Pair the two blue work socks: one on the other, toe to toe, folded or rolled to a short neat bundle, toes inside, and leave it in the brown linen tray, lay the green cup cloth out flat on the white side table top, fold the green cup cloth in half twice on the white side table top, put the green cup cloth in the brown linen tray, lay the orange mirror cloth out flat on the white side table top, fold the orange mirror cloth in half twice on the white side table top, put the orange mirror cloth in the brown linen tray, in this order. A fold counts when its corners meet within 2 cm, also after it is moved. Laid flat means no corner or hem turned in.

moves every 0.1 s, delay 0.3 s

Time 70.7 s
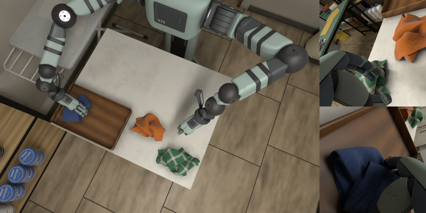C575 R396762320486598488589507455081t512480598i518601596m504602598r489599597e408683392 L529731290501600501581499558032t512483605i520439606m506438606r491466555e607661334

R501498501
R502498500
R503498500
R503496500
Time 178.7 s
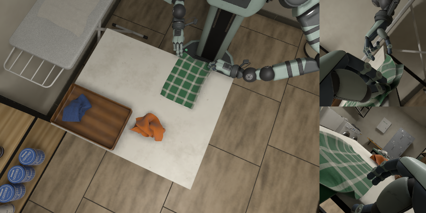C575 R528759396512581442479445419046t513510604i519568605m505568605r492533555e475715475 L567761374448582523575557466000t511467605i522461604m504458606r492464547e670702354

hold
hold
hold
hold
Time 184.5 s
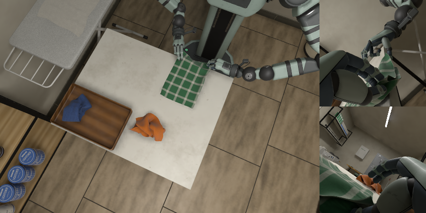C575 R528761388512557419480421442055t511505604i520573605m505573605r492533555e483724476 L566761375448582523575557466015t513474604i520447606m505446605r492465553e670702354

Rt497506501
hold
hold
Rt498506500 L500500501
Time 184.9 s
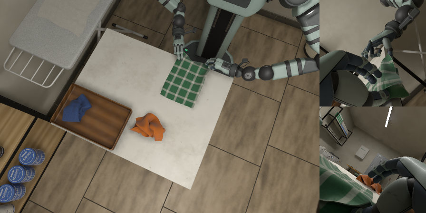C575 R528761388512557419480421442055t511505604i520573605m505573605r492533555e483724476 L565760375448582523575557466020t513477604i520444606m505444605r492466555e669702354

hold
hold
Rt499505500
hold
L499500500
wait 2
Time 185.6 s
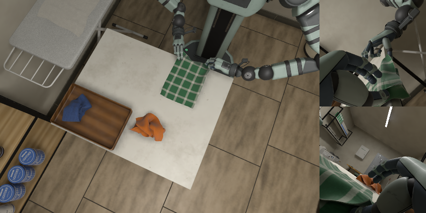C575 R528761388511558419480422441055t512505605i520573605m505573605r492533555e483724476 L565760375448582523575557466020t513477604i520444606m505444605r492466555e669702354

Rt499506500
L501499500t500501500
L506496497t500503500i500497500m500497500
L511492494
Rt500505499 L509486493499500498500
L502480495499500497500
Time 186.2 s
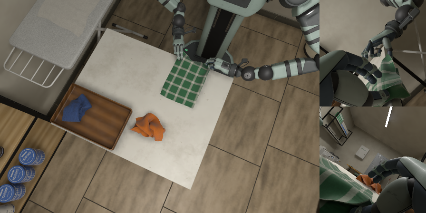C575 R528761388511558419480422441055t512505605i520573605m505573605r492533555e483724476 L565760375448582523575557466021t513477604i520444606m505444605r492466555e670702354

L488480497499500497500
L474486501499500497500e482504489
L468496503
Rt500506501 L471504504
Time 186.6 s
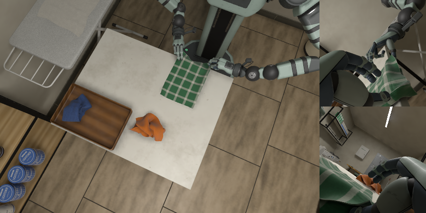C575 R528761388511558419480422441055t512505604i520573605m505573605r492533555e483724476 L568754372450584522577554466026t513480604i520441606m505441605r492466555e671697353

Rt499506501 L480512503
L490518501
L497519501
L500515501
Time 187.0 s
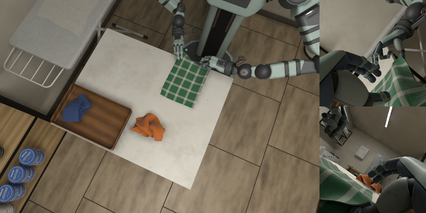C575 R528761388511557419480421442055t513505604i520573605m505573605r492533555e483724476 L555753373452585522578553465026t512480604i520441606m505441605r492466555e661702348

L500511500
L500509500
L501506501
hold
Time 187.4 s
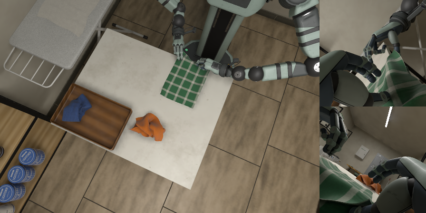C575 R528761388511558419480422441055t513506605i520573605m505573605r492533555e483724476 L554760373452585522578553465026t512480604i520441606m505441605r492466555e659705349

L501501500
hold
hold
L502501500t501503501
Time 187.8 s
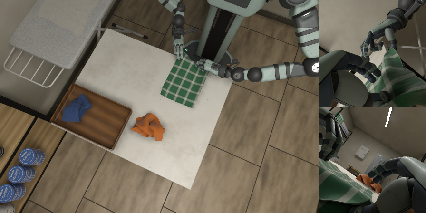C575 R528761388511558419480422441055t513506605i520573605m505573605r492533555e483724476 L554762373452585522578553465024t512478604i520441606m505441605r492466555e658706349

L504502499
L506502498
L508502498t500505501
L509501498t500506501
L509501497t500507501
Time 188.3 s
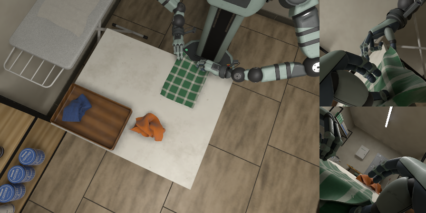C575 R528761388511557419480422441055t513506605i520573605m505573605r492533555e483724476 L555762373452585522578553465023t513476604i520441606m505441605r492466555e659705349

Rt498505500 L506501498t500508501
Lt500509501
Lt499509501
Lt499510501
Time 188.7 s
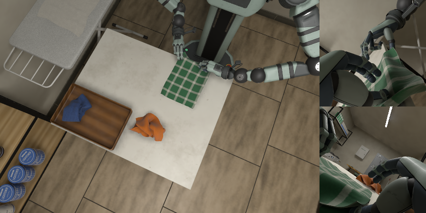C575 R528761388511557419480421441055t513506605i520573605m505573605r492533555e483724476 L557762372452585522578553465023t513477604i520441606m505441605r492466555e661704350

hold
Lt499510501
Lt499510501
L504502499t499511501e503502503
L506502498
L507502498t499511501
L506502498
Lt499512501
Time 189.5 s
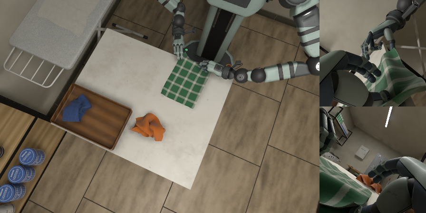C575 R528761388511557419480421442055t513506605i520573605m505573605r492533555e483724476 L558762372452585522577553465024t513478604i520441606m505441605r492466555e662704350

hold
hold
Lt499512501
hold
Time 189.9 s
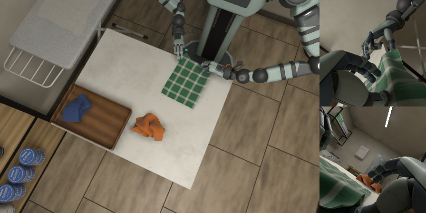C575 R528761388511557419480421442055t513506605i520573605m505573605r492533555e483724476 L559762371452585522577553465025t513479604i520441606m505441605r492466555e663704351

Lt499513501
hold
R500500500t499503500i500499500 Lt499515501i500498500m500498500
R500501505t500506500i500496500m500498500 L502498499t499519500i500495500m500495500
R499503510t499500500i500499500 L502492500t499524499i500492500m500491500
R498505516t499500500 L503486501501497500500t500527498i500490500m500490500
R498505519t500498500 L503483503502493501500t500522497i500492500m500492500
R500503515e502497509 L504487505503488503500t500506499
R502502509e503500507 L505493506504484504500t500490501
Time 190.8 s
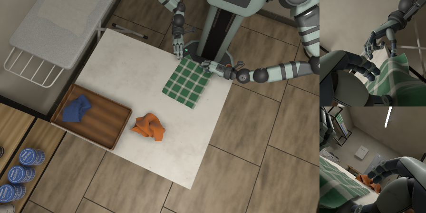C575 R528762390511557419480421442051t512508605i519571605m505572605r492533555e483723478 L560760371452585522578553466047t512494605i520435606m505435605r492466555e665702351

R503501505 L506497506504482504500t501486502
R503501503 L506497506504482504500t501489501
R503501504 L506497507504482504500
R503501505 L506498507504482505500
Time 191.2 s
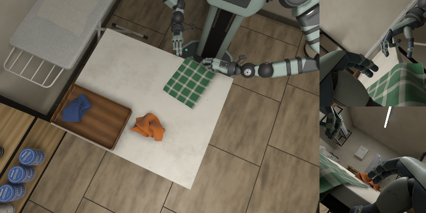C575 R528763395511557419480421442052t512507605i520571605m505571605r492533555e484723481 L561755373445582516581557483060t512501604i520429606m505429605r492466555e672703356

R504501505 L506498507503482505500
R504501504 L506498507502481505500e507518521
R503500504 L505498507502481506500
R503500504 L505499507502481506500
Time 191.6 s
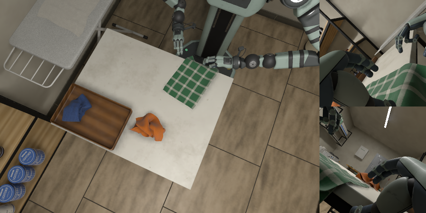C575 R529764397511557419480421442052t512507605i520571605m505571605r492533555e485723481 L563754375437578505578562508053t513494604i520429606m505429605r492466555e677707363

R504501504 L505501507502482505500
R505501503 L506503507502482505500
R506500503 L506505507502481505500
R507500503 L506507507502481505500
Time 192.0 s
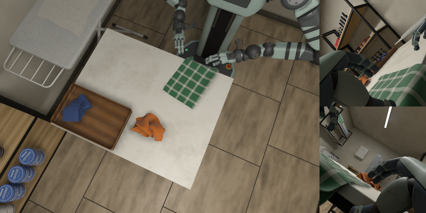C575 R530764398511557419480421442052t512507605i520571605m505571605r492533555e486724482 L565754377432573490568567530052t513494604i520429606m505429605r492466555e677717372

R507500502 L505509507502481505500
R507501502e506503505 L505510507502481505500e487527537
R508501501e507503507 L504511506502482505500e487524538
R507500501e506502506 L504510506502485504500e489518535
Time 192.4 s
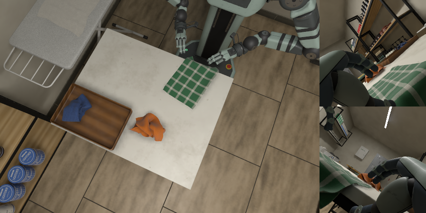C575 R533764399511557419480421442052t512507605i520571605m505571605r492533555e487725482 L568756380432568475553570548052t513494604i520429606m505429605r492466555e673728384

L503506504501491503500e493510522
hold
R501500500
hold
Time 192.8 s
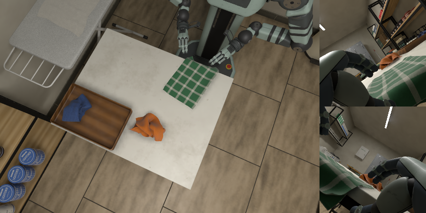C575 R535765400511557419480421442052t512507605i520571605m505571605r492533555e490726484 L569760382435565461535571560052t513494604i520429606m505429605r492466555e669736397

R500497500501500500500t500502500i500497500m500498500 L500498500t500498500i500501500m500502500
R499487500503500499500t500505500i500494500m500495500 L500491499502500499500t500495500i500504500m500505500
R498475499506500498500 L499483497503500498500m500505500
R496467495508500497500t500504500i500495500m500495500 L497477493504500497500t500495500i500504500m500505500
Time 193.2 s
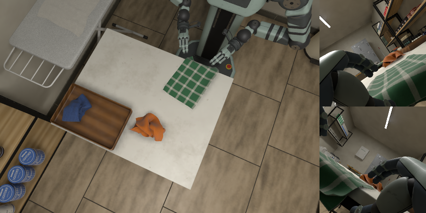C575 R535765400511557419480421442052t512507605i520571605m505571605r492533555e489726484 L569760382435564460534572561052t513494604i520429606m505429605r492466555e669736397

R493466487509500497500t500504500i500496500m500495500 L493476486504500497500t500496500i500505500m500505500
R490476473508500498500t500504500 L484483473504500498500t500496500i500505500
R487488460506500498500t500500499i500501500m500499500e489499482 L476492462504500499500t500499500i500502500m500501500e483503475
R485497452505500498500t500506499i500497500m500497499e492504476 L473499455503500499500t500493499i499504499m500504499e481501470
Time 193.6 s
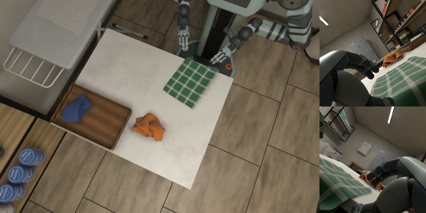C575 R534754398513564424477428435041t513512605i520565605m505566605r492533555e482719484 L568753380437568463536568564042t513488604i520433606m505435605r492466555e669736395

R485501451504500498500t500501500i500499500m501500500e492504472 L473501454503500498500t500499500i500501500m500501500e481497466
R485502450504500499500t500504500i500498500m500498500e492503469 L472501453503501498500t500497500i500502500m500501500e480494464
R485502451504500499500t500500501i500501500m500501500e492501469 L472501454503501499500t499501500i500499500m500498500
R485502452504500499500e492500468 L473502454503500499500
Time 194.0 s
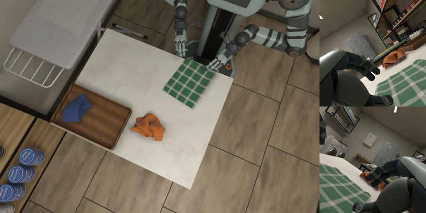C575 R529750382515570430475435429034t513516604i520562605m505562605r492533555e478720474 L558750364439571467538564567033t513484604i520438605m505439605r492466555e660736383

R485503454504500499500t500499500m500501500e494499469 L474503456503500499500m500499500
R485506458503500499500e496499472 L477505460502500499500
R486507463e499499476 L482507464
R489508472 L487508473
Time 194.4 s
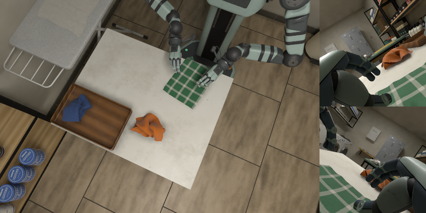C575 R522751361517574434474439425033t513517605i520563605m505562605r492533555e475720461 L547751344440574470539560570034t512484604i520438605m505437605r492466555e652732369

R493506481500500500500 L492506481
R497504491 L496503491
hold
hold
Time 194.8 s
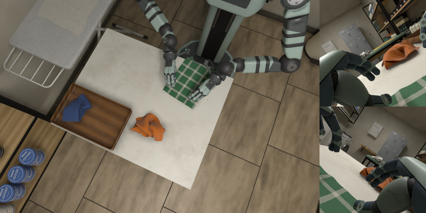C575 R516754346517575436474441424034t513516604i520563605m505563605r492533555e475720453 L539755330441575471540558571034t512484604i520438605m505437605r492466555e647729363

hold
R500499501
hold
L502500501
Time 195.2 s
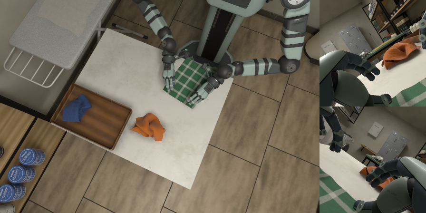C575 R516755345517575436473441424034t513516604i520563605m505563605r492533555e475720452 L538755328441575471540559571034t512484604i520438605m505437605r492466555e647729363

hold
hold
hold
R501506501 L500505501
R501511501 L500511501
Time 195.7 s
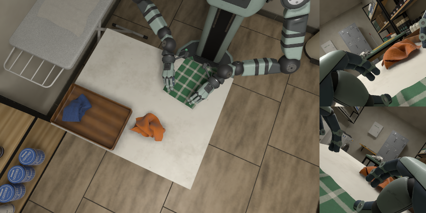C575 R516755345517575436473441424034t513516604i520563605m505563605r492533555e475720452 L539755328441575471540559571034t512484604i520438605m505437605r492466555e647729363

R501513501 L501514501
R501512501 L501512501
R501507501 L501507501
R501503501
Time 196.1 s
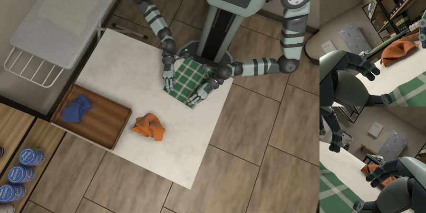C575 R516759345517575436473441424034t513516604i520563605m505563605r492533555e476721452 L539759328441575471540559571034t512484604i520437605m505437605r492466555e647730364

hold
Rt499496501
Lt500501501
Rt499495501
Rt499494501 Lt501501501
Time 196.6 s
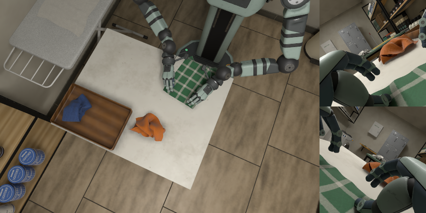C575 R516760345517575436473441424032t513519604i520563605m505563605r492533555e477722452 L539761329441575471540559571033t513483605i520437605m505437605r492466555e646730364

hold
Rt498493500
R502502498 L502501499
R503502495 L503502497t500502500
R504502491t498493501 L505502495e504500501
R504503488t499493501 L507501492e506499500
R505503487 L509501491t498503499
R506503487 L509501491t497504499
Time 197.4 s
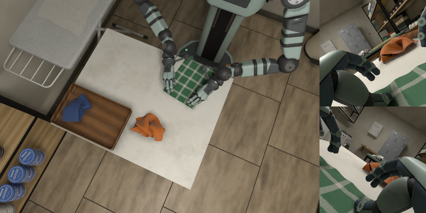C575 R516760344517575436473441424033t512517604i520563605m505563605r492533555e477723450 L539761328441575471540559571033t515483605i520437605m505437605r492466555e647730364

R506503487t499493501 L508501492
R505504488 L507500492t496504500
R505504488e508507491 L508501492
R505504488 L507501493t496504501
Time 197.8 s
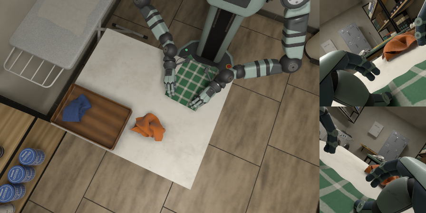C575 R518760338517575436473441424034t513516604i520563605m505563605r492533555e479724445 L542761325441575471540559571033t514483604i520437605m505437605r492466555e650728363

R504504492 L505501495
Rt498492500
hold
Lt496505500
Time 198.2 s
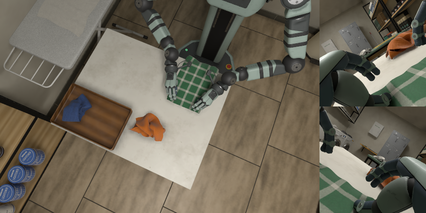C575 R520760333517575436473441424034t513517605i520563605m505563605r492533555e481726442 L545761322441575471539559571033t513483604i520437605m505437605r492466555e652727362

hold
L501501499
Lt495505501
hold
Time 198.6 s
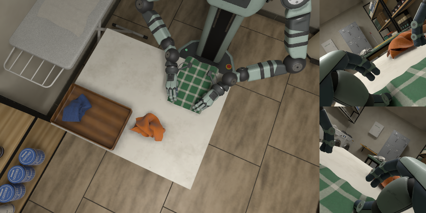C575 R520760333517575436473441424034t513516604i520563605m505563605r492533555e481726442 L545761321441575471539559571033t513483604i520437605m505437605r492466555e652727362

Rt498492501 Lt496505501
R501501501 L501499500
R501495502 L501493501t496506500
R503487506 L503485506
R507478516 L507476515t498503499e511495501
R512475527t501502499 L513473527t502497499e516497506
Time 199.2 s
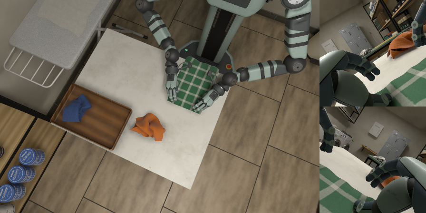C575 R520759333517575436473441424035t512515605i520563605m505563605r492533555e481725442 L545760321441575471540558571034t512484605i520438605m505437605r492466555e652726362

R515480539499500501500t501506499 L518478537499500501500t503496500e518501512
R517487546498500501500t501506499 L522487544498500501500e518506518
R518493550497500501500t501504500 L525493547497500501500t502498500e518509524
R519496552497500501500 L525497548497500502500e517511529
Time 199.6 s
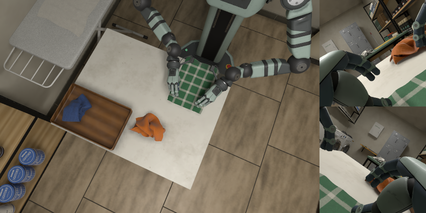C575 R523751340517575436474441424039t512511605i520563605m505563605r492533555e478724448 L549752329441575471540559571037t510487604i520437605m505437605r492466555e659725364

R519497552497500501500 L526498548497500502500e516510531
R518497553497500501500 L527497549497499501500e516509533
R518497552497500501500e512503538 L526497549497499501500e517507535
R518499552497500501500e513501538 L525499549497500501500e517505536
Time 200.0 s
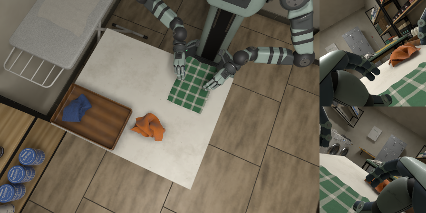C575 R530749361516573433474438426034t512516605i520563605m505563605r492533555e481726462 L559749348439573469539562568034t512484604i520437605m505437605r492466555e666729376

R518503551497500501500e512498535 L525503547497500501500e518501533
R516510544497500501500e510497528 L522511541e515499528
R513524533e510499518 L516525531499500501500e509499520
R509533521e509503509 L509533521e502502513
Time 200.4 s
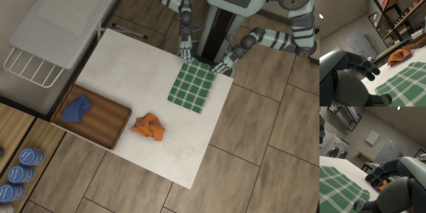C575 R538748383515570431475435428034t513516605i520563605m505563605r492533555e486726477 L570748369438571466538565566034t513484604i520437605m505437605r492466555e674731390

R505530511e508505504 L505529512e498503508
R503521506 L503521506
R502510503 L501510503
L500503501
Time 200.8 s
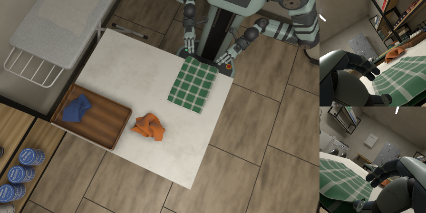C575 R543758396514569429476433430034t513516605i520563605m505563605r492533555e490727482 L576758381437569464537567565034t513484604i520437605m505437605r492466555e676731397

hold
R500500500
hold
hold
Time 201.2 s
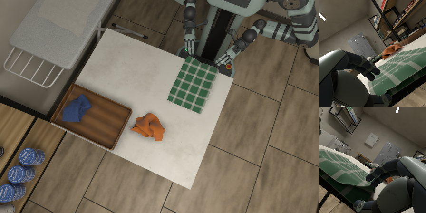C575 R543762397515569429476433430034t513516605i520563605m505563605r492533555e491728483 L577762382437569465537566565034t513484604i520437605m505437605r492466555e675732397

L500500499
R499500499 L499500499
hold
R500500500
hold
Rt500498500i500501500m500501500 L500499500
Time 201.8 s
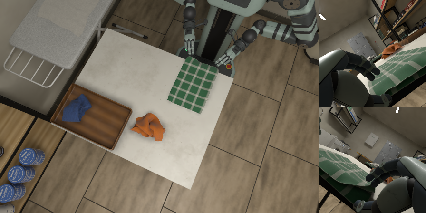C575 R543762396515569429476433430034t513516605i520563605m505563605r492533555e490728482 L576762381437569465537566565034t513484604i520437605m505437605r492466555e675732397

R500498499498500501500t500495500i500505500m500505500 L499491496
R498495497495500501500t500492500i500508500m500508500 L496481490501500499500
R497494495493500502500 L492475482502500499500
R497494494493500503500 L489474475503500499500
R498496495494500502500 L485482465503500499500e493498478
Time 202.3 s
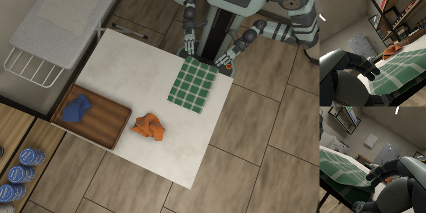C575 R543761396514567427476431432043t512512605i520567605m505567605r492533555e491728482 L576759379438570465537566565034t513484604i520437605m505437605r492466555e675731395

R498498496 L481493456502500499500e489497472
R498499497498500501500 L479500451501500499500e487495467
R499500497498500501500 L478501449501500499500e486492464
R499500497 L479501449502500499500e486490466
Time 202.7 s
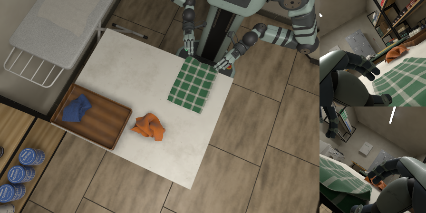C575 R541759394512561422478425438050t512508605i520571605m505571605r492533555e491728481 L569751366439572468538563568034t513484604i520437605m505437605r492466555e672730386

R499500498498500500500 L479501450e487489468
R499499498498500501500 L479501450502500499500e486488470
R499499498498500501500 L478500451e484488473
R499499497 L479501453e483490477
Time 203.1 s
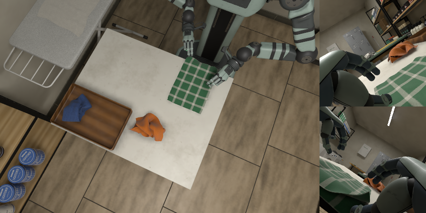C575 R541759392512559420479423440050t512508605i520571605m505571605r492533555e491729480 L560752343440574469539561569034t513484604i520437605m505437605r492466555e666727372

R498500496499500500500 L481503457501501500500e482492480
R497500493499500500500 L484507464502501499500e483496486
R496499490 L487511470
R496499490 L492513481500500500500
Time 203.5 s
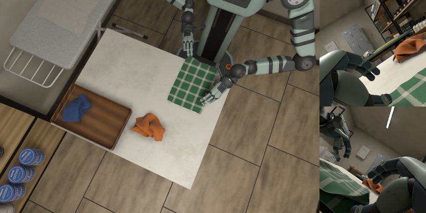C575 R540759391511558419479422441050t512508605i520571605m505571605r492533555e491729479 L551753323441575470540559570034t513484604i520437605m505437605r492466555e659722362

R496499491 L496512490
R496498492 L499512497
R497498493 L500511500
R498499495 L500508502
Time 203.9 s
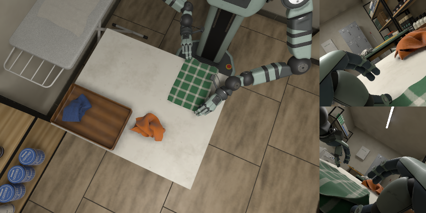C575 R538759386511557419479421442050t512508605i520571605m505571605r492533555e490729477 L547758314441575471540558571034t513484604i520437605m505437605r492466555e653723359

R499499498 L500504501
hold
Lt499504501
Rt500502500i500498500m500499500
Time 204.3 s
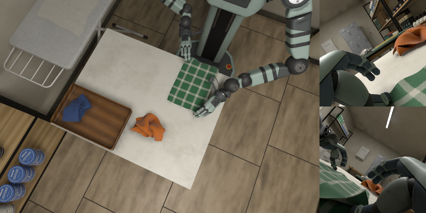C575 R537758384511557419479421442050t513508605i520571605m505571605r492533555e489729475 L547761314441575471540559571031t513481604i520437605m505437605r492466555e652724360

R501501501t500505500i500495500m500496500 Lt499505501
R501502502i500495500m500495500 L501503501t499506501
R501502502t500505500i500495500m500495500 Lt498506501
R501502502t500504500i500495500m500495500 Lt498507501
Rt500504500i500495500m500495500
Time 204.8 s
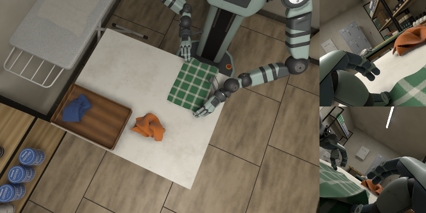C575 R537759384511557419480422442044t513510605i520567605m505567605r492533555e489729475 L547761314441575471540559571031t513481604i520437605m505437605r492466555e652724360

R501501502t499504500i500496500m500495500 Lt498509500
R501501502t499504500i500496500m500495500
R501502502t500505500i500496500m500495500 Lt498510500
Rt500505500i500496500m500495500 Lt497510501
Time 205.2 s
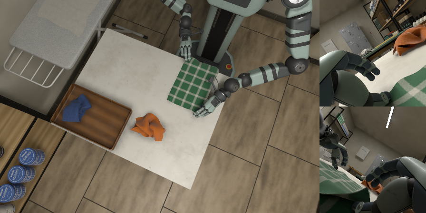C575 R537760385511557419480421442034t513514605i520561605m505561605r492533555e489730476 L547761314441575471540559571031t513481604i520437605m505437605r492466555e652724360

R500501502t500505500i500496500m500495500 Lt497510501
R500502502t500505500i500496500m500495500 Lt497510501
Rt499506500i500496500m500495500 Lt497511501
R501501501t499505500i500496500m500495500
